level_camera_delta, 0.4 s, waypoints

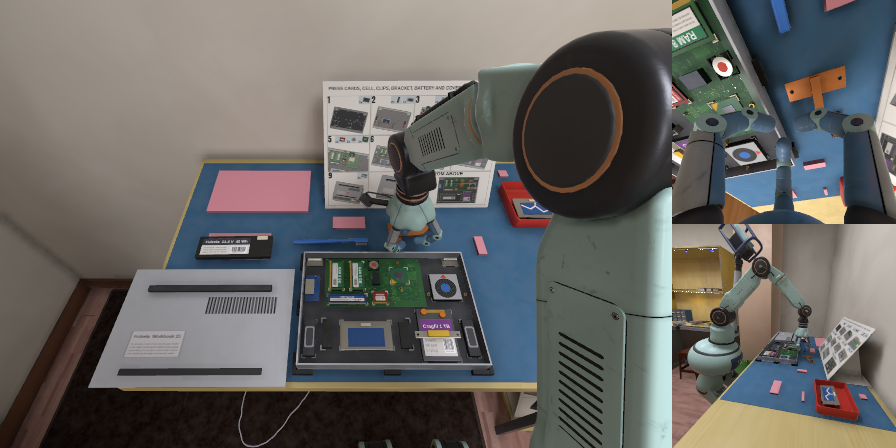R 158 597 418, 11 99 -1, 74 -7 67, 23, tips 0 -19 133, 17 10 132, -17 10 132. Base. Head 0 52. Camera 648, 0 79 62, 100 0 0

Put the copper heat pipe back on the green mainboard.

R526524544503524495501t500500500i500500500m500500500 B500500500
